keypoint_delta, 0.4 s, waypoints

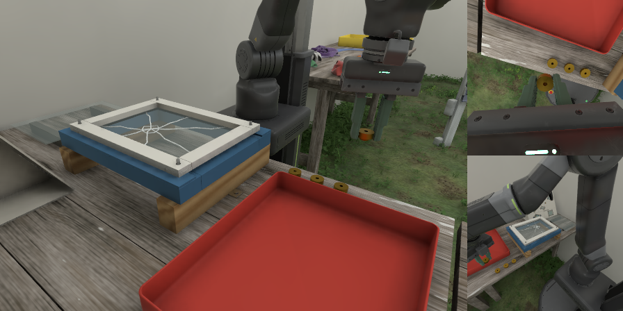R 232 199 474, -1 100 0, -98 -1 22, 25. Base. Camera 336, 0 46 89, 100 -1 0

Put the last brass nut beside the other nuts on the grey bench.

R524592485472500498527500501 B500500500
